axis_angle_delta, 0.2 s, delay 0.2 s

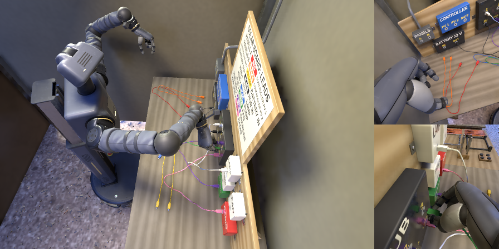R 585 -345 193, 54 -24 -81, -41 -91 0, 2, tips 16 36 124, 17 59 126, 7 45 62, -10 44 55, -22 42 51. L 385 291 361, -6 -25 -97, -97 26 -1, 24, tips 16 -20 125, 15 -74 126, 6 -43 74, -10 -40 66, -22 -39 59. Base. Camera 246 -743 1116, 22 52 -83, 95 -32 5

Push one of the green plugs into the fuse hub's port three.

right position: 0.5 -0.1 -0.1; rotation: -0.06 -0.06 -1.00 0.5; gripper: 0.0; thumb: 0.2 1.5 -0.6; index: 0.2 -1.6 -0.6; middle: 0.0 0.0 0.0; ring: 0.0 0.0 0.0; little: 0.0 0.0 0.0
left position: 0.0 0.0 0.0; gripper: 2.4; thumb: 0.0 0.0 0.0; index: 0.0 0.0 0.0; middle: 0.0 0.0 0.0; ring: 0.0 0.0 0.0; little: 0.0 0.0 0.0
base: 0.0 0.0 0.0
